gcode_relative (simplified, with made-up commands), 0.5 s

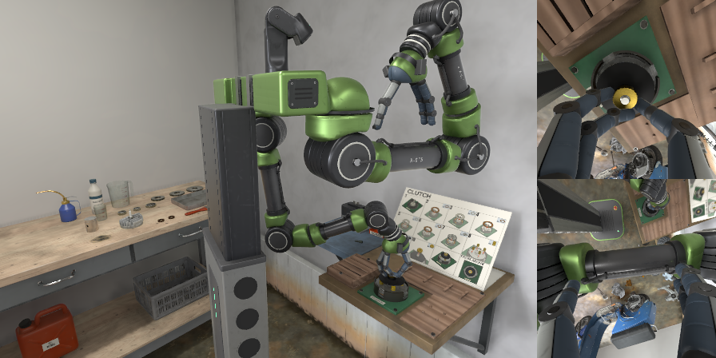R 261 -222 1487, 0 0 -100, 100 0 0, 126, tips 0 -75 146, 12 74 147, -12 74 147. L 445 -28 929, 0 -1 -100, 94 -35 0, 11, tips 0 19 144, 12 -25 148, -12 5 137. Base. Camera -311 -839 1576, 34 90 -27, 93 -36 -4

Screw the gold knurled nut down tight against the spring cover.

T1 G91 G1 X0.3 Y-0.3 Z-0.1
T2 G91 G1 X0.0 Y-0.2 Z0.0 A0.0 B0.0 C0.0 S43.3
T2 M100 (thumb) 0.0 11.6 1.6
T2 M100 (index) 0.0 -4.7 -0.9
T2 M100 (middle) 0.0 -39.2 8.3
